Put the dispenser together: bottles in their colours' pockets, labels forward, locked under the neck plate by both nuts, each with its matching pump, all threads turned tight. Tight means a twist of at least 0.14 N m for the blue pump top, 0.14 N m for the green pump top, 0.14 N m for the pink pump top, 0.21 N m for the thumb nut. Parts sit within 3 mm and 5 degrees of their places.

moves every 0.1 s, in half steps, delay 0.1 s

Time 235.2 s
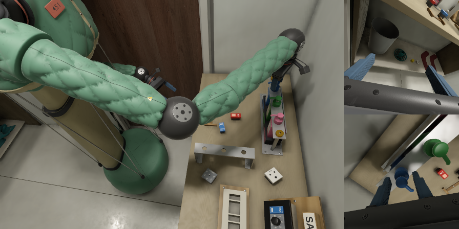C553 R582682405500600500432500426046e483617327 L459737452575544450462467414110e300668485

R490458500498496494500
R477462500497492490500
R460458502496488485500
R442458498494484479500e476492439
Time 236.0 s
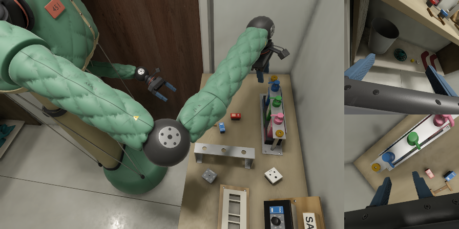C553 R564669404523597495447509416046e476614308 L459737452575544450462467414110e300668485

R434484505491486479500e477500462
R452488508494490487500e487498477
R469490507497494493500e494498489
R487494503497496497500e499500498
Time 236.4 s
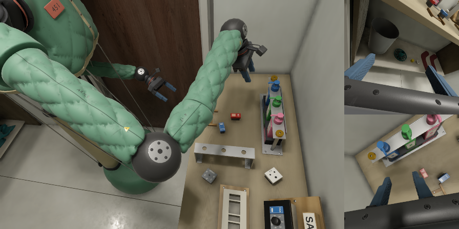C553 R553666404536593494456511411046e471614299 L459737452575544450462467414110e300669485

hold
R498496504
hold
hold
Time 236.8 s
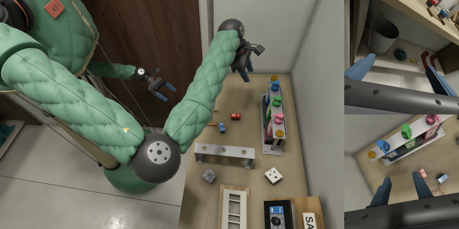C553 R552666404537593493457510410046e470613298 L459737451575544450462467414110e300669485

hold
hold
hold
hold
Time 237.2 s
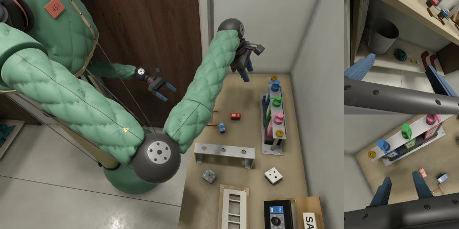C553 R552666404537593493457510410046e470613298 L459737451575544450462467414110e300669485

hold
hold
hold
hold
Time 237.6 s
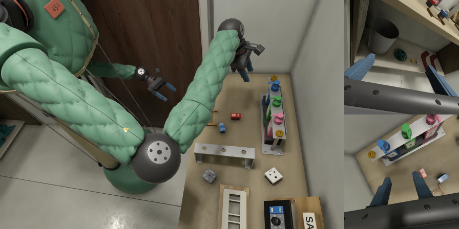C553 R552666404537593493457510410046e470613298 L459737452575544450462467414110e300669485

done
